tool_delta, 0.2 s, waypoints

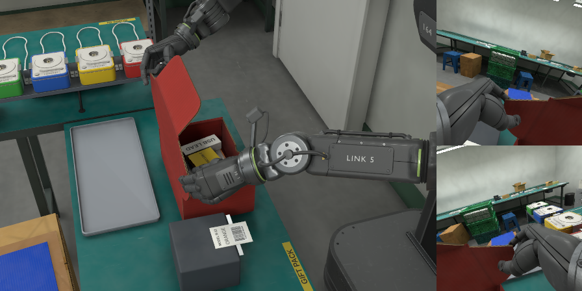R -147 670 1011, -15 57 -81, -98 0 19, 13, tips 13 21 105, 13 56 106, 5 37 62, -8 33 55, -18 33 50. L -57 670 707, -56 57 59, 73 0 69, 10, tips 13 -22 105, 13 -52 106, 5 -36 62, -8 -34 55, -18 -33 50. Base. Camera 852, -1 65 76, 100 1 0

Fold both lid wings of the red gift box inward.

R500500501500500500493t500505500i500494500m500500500r500500501l500500500 L500500501501500499492t500495500i501508500m500500500r500500500l500499500 B500500500
